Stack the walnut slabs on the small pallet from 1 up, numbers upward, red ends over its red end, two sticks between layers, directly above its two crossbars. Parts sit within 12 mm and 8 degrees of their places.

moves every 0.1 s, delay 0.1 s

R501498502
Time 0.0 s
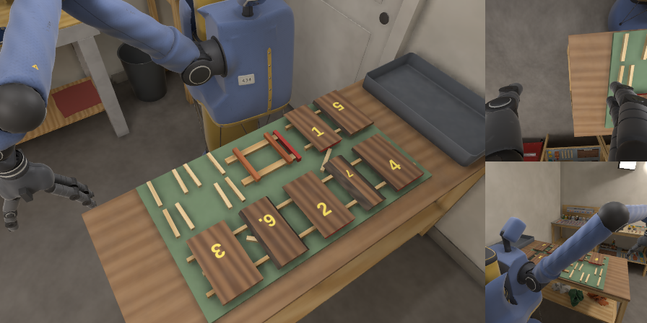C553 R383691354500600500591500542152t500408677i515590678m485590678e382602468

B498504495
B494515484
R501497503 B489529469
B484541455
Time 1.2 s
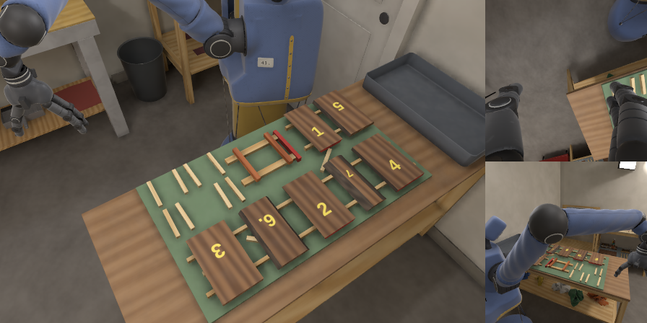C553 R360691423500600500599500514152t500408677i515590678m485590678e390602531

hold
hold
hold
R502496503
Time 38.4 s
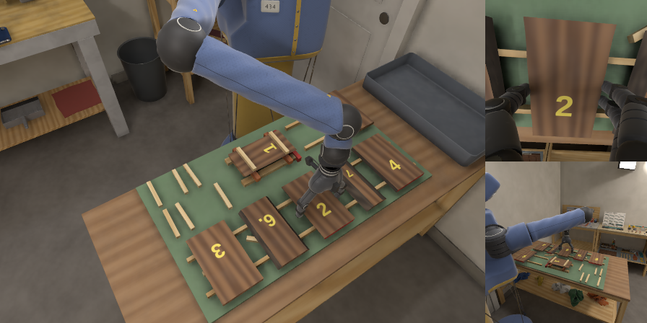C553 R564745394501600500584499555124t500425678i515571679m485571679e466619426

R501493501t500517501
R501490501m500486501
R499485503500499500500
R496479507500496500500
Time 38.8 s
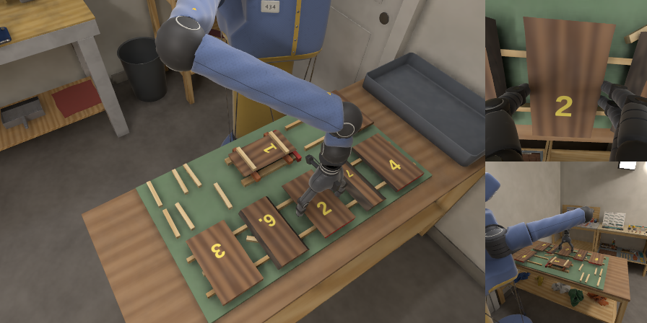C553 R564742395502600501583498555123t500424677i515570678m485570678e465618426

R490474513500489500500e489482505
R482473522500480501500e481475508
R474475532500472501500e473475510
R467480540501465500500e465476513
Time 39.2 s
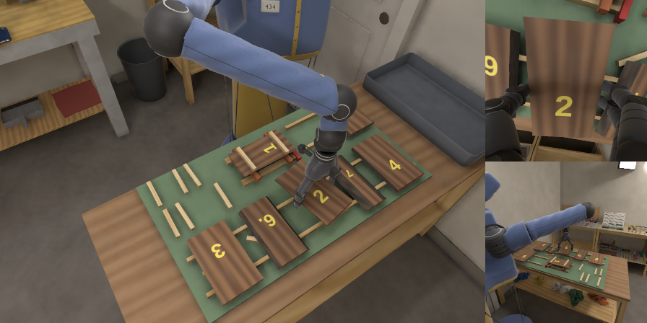C553 R556732403501600500566499576123t500424677i515570678m485570678e457608430

R463485543501462500500
R462490545501460501500
R462493545501460501500
R462495544501460501500e465488515
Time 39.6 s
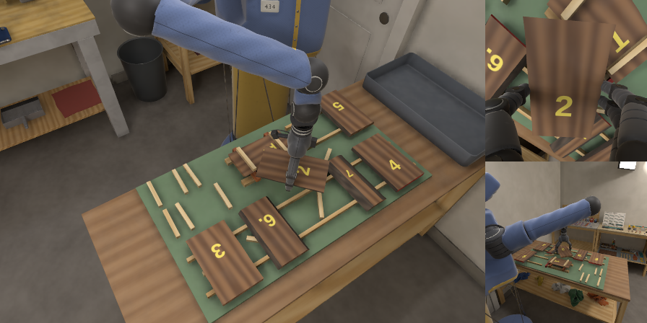C553 R542728419501600500520499598123t500424677i515570678m485570678e444601435

R463497543501461501500e467489515
R465499542501462501500e469491515
R470503538501467501500
R477506529501475501500
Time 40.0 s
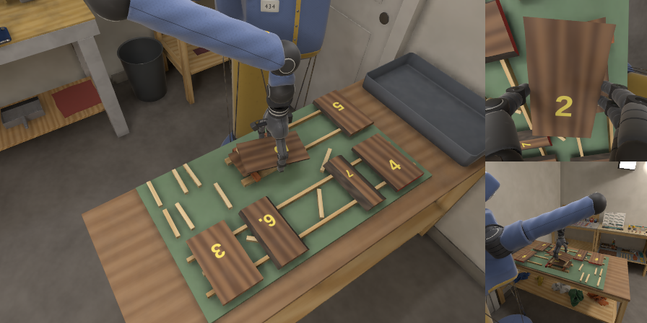C553 R526728436500600500464500593123t500424677i515570678m485570678e430596441

R485508518501484501500
R493509509501492501500
R499507504
R501503502
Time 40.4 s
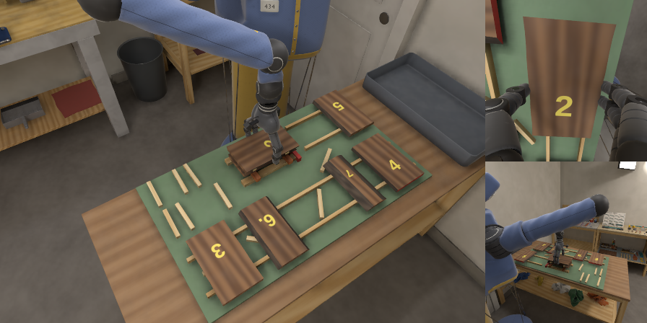C553 R520732443499600501446499584123t500424677i515570678m485570678e424597443

R501500502
hold
hold
hold
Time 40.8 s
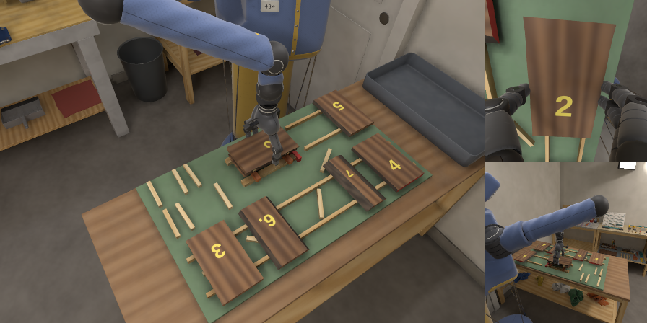C553 R520733443499600501446498584123t500424677i515570678m485570678e425598442

R501500501500500499500t500513502i500490501m500490501
R501501502500499499500t500504501i500497501m500497501
Rt500499500i500501500m500501500
R501497502t500498500i500502500m500502500
R501492502t500497500i500503500m500503500
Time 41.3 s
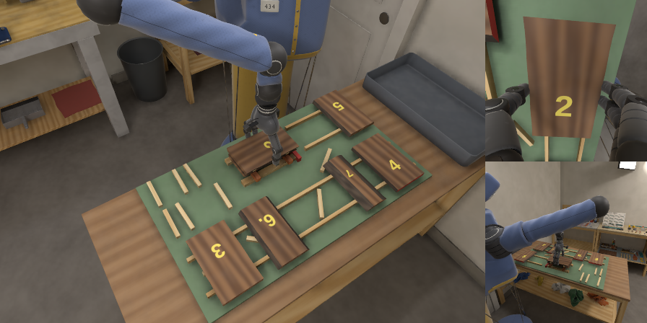C553 R520734443500600501445499584127t500422677i515572678m485571678e424599442

R501487502t500497500i500504500m500504500
R501484501t500494500i500508500m500509500e494490506
R501485501t500496500i500507500e495492505
R501490501e496496503
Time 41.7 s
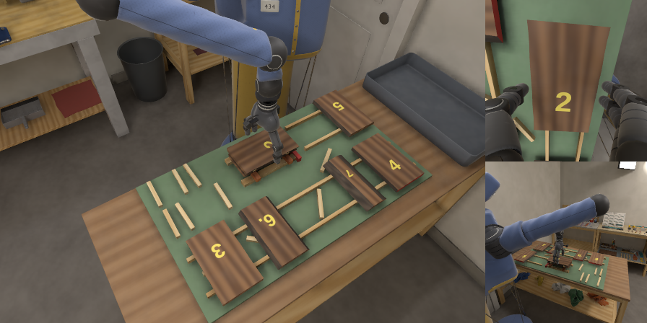C553 R520729444500600501445499584140t500417677i515579679m485579678e423595444

R501496501500500500500t500501500e497499502
Ri500501500
hold
R500498501t500505500i500497500m500496500
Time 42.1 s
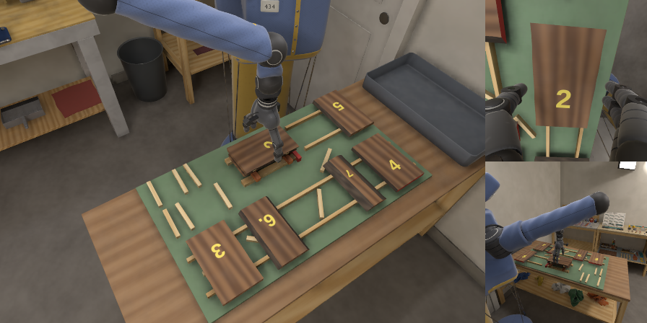C553 R520728443500600501445499584143t500417677i515582678m485582678e422594445

R496495499500503500500t500512500i500489500m500489500
R489492497500506500500t500511500i500489500m500489500
R473491490500514500500t500508500i500490500m500489500
R457492484500522500500t500505500i500489500m500489500e454505524
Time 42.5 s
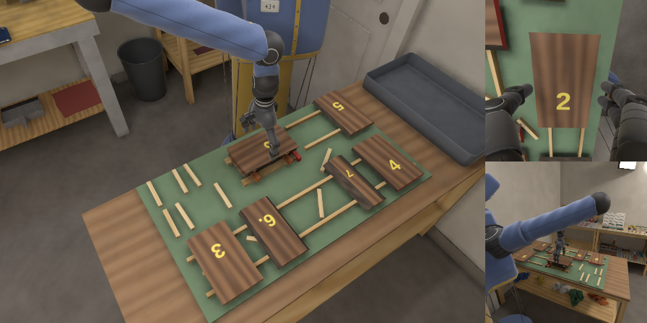C553 R516726442500600501451499587121t500428677i515571678m485571678e419594446

R446495479500527500500t500504500i500489500m500489500e447509529
R442497477499529501500t500505500i500489500m500489500e448513530
R442500477499530501500t500507500i500489500m500489500e451516531
R442501476499531501500t500508500i500489500m500488500e453516532
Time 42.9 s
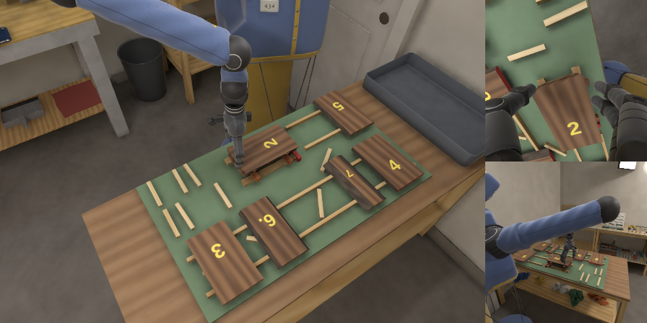C553 R493724432501600501489499599101t500434677i515558678m485558678e398597458

R442502476500530501500t500509500i500489500m500488500e459517530
R441504477500530501500t500509500i500488500m500488500e463518529
R442508477499530502500t500509500i500488500m500488500e466520527
R441510476499530502500t500508500i500488500m500488500e470521525
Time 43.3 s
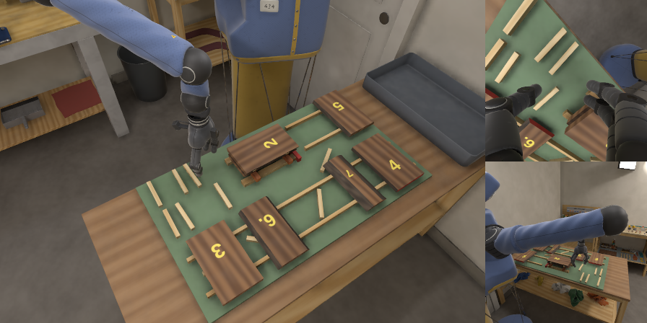C553 R468726421502600501534498594076t500445677i515544678m485543678e380604471

R442511476499530501500t500511500i500489500m500495500e475519523
R443512477500529501500t500512500i500494500m500494500e479517520
R445514478500528502500t500512500i500496500e483516516
R449515480499526502500t500503500m500499500e487517512
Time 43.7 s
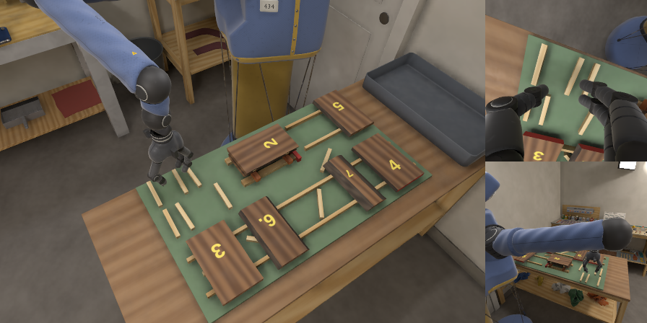C553 R439733409501600501574498567050t500460677i515533679m485533678e367614483

R463514485499519502500t500504499i500495499m500495499e491515507
R478512491499512501500t500504500i500499500m500499500e496511502
R492508496499506501500t500505499i500497499m500497499e499504500
R499504500t500510497i500494498m500493498e500503499
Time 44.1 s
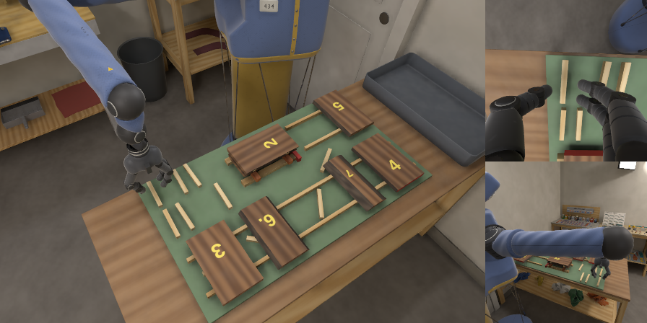C553 R428739405501600501586499550043t500465677i515530678m485531678e364618485

Rt500502500i500502500m500501500
hold
hold
R500507500t500504500i500496500m500496500
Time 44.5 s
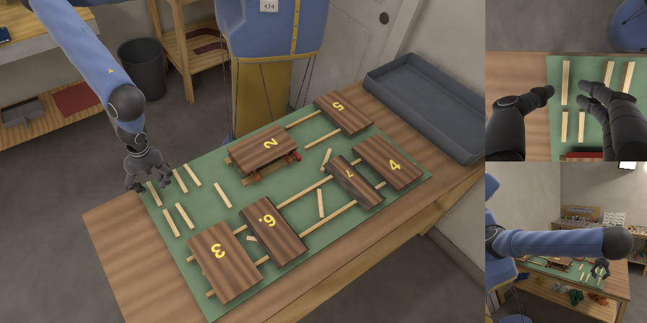C553 R428739405500600500586500550041t500467676i515530678m485530678e364618485

R499516500499499500500i500495500m500496500
R500520500t500505500m500496500
R500518500t500504500i500496500m500496500
R501513500t500504500i500496500m500496500e500515496
